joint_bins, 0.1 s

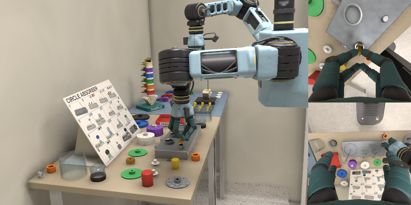R joints -30 133 54 119 -51 84 147, 372 -175 333, 0 0 -100, 0 100 0, 112, tips 19 -66 131, 19 66 131, -19 66 131, -19 -66 131. L joints 91 19 -106 104 -94 74 -56, 398 11 91, 1 0 -100, -77 -63 0, 5, tips 19 10 130, 19 -10 130, -19 -5 128, -19 7 128. Torso joints 761. Base. Camera 121 1141 506, 31 -92 -23, -95 -31 -5

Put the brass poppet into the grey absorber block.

128 128 128 128 128 128 128 255 128 128 128 128 128 128 128 128 128 128 128 128 127 128 127 127 127 127 128 0 128 128 128 128 128 128 128 128 128 128 128 128 128 128 128 128
